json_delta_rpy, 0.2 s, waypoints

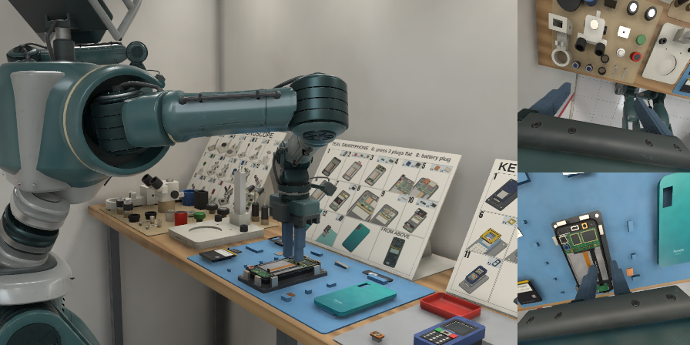R 411 -230 64, 1 0 -100, -1 -100 0, 24. L 365 430 296, 0 0 -100, 0 -100 0, 110. Base. Camera -278 -1026 415, 59 79 -17, 80 -60 1

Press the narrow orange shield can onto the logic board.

{"right": {"position": {"x": -36.1, "y": -35.1, "z": -11.9}, "rotation": {"roll": -0.1, "pitch": 0.2, "yaw": 0.0}}, "left": {"position": {"x": 0.0, "y": -0.1, "z": -0.3}}, "base": {"forward": 0.0, "left": 0.1, "turn_left": 0.0}}
